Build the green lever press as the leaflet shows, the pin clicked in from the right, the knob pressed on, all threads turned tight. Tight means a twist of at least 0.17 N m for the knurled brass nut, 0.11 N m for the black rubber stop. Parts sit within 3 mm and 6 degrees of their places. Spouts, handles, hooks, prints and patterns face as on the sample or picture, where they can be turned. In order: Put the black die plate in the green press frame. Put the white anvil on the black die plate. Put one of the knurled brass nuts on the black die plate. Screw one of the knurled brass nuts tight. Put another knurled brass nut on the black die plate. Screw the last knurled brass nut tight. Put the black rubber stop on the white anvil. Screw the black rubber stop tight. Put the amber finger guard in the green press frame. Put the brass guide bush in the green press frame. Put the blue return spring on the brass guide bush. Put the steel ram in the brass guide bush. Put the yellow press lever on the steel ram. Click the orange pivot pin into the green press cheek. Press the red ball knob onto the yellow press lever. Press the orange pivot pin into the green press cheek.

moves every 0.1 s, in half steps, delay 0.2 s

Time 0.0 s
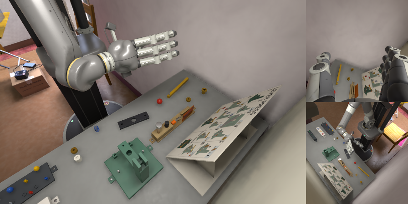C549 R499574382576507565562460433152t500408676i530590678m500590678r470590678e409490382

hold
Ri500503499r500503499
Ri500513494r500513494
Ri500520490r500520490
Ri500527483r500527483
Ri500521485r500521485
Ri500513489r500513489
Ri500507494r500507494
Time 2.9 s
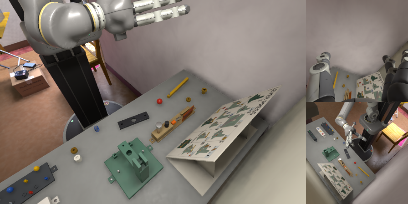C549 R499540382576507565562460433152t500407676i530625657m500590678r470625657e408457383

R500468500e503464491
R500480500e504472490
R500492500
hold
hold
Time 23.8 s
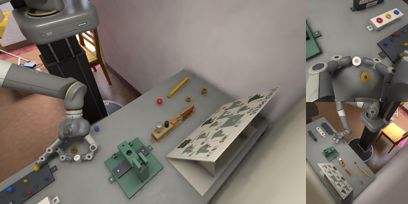C549 R422659311502572430401493490028t500473658i530625657m500524660r470625657e370531327

Rt500504499m500495500
Rt500504499m500495500
Rt500500499m500499499
Rt500501499i500496503m500496498r500496503
Rt500502498i500493506m500495497r500493506
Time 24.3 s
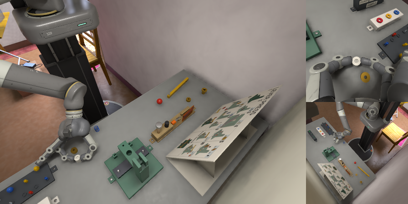C549 R422659311502572430401493490020t500476658i530625657m500519661r470625657e370531327

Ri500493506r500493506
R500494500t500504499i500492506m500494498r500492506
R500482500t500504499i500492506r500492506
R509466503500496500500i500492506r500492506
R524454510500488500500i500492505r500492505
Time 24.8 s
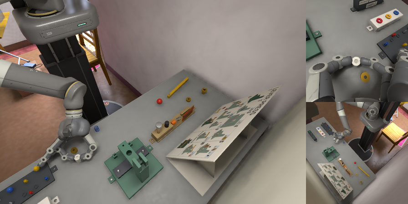C549 R422658311502572430401493490019t500476658i530615665m500518659r470615665e370531327

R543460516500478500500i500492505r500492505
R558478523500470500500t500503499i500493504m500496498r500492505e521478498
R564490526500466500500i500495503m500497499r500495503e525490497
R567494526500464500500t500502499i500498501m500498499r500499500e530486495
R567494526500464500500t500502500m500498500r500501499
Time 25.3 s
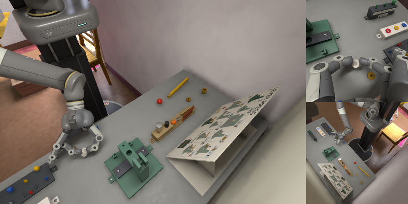C549 R433649315514572432404493472013t500478657i530604672m500514658r470603672e373522327

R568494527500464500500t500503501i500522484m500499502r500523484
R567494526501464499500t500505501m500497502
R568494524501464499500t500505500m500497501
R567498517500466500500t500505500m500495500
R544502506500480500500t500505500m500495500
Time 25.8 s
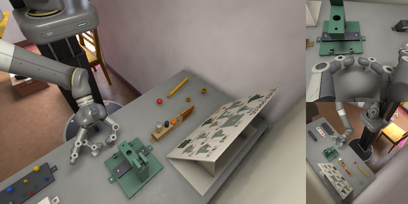C549 R452648322536572441419493442007t500482658i530621660m500512660r470622660e383518326

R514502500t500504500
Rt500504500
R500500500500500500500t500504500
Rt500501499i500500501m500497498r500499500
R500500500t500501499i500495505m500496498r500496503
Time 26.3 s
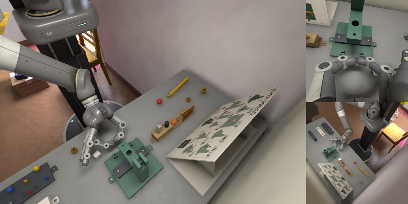C549 R460648324543572445427493432000t500487658i530624657m500508661r470624657e389516326

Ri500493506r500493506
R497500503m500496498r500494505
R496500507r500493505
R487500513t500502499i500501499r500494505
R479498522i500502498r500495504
